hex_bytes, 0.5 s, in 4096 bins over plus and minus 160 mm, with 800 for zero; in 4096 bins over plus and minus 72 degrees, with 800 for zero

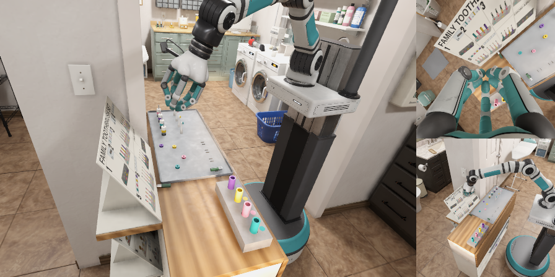R -70 273 609, -38 92 -7, 91 39 16, 12, tips 0 -14 147, 14 -5 146, 8 11 146, -8 11 147, -14 -4 146. Base. Camera 632, 5 53 85, 100 -9 0

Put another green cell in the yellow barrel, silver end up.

7FA8EBA19800800800EBC800800800800800800800800800800800800800800800800800800
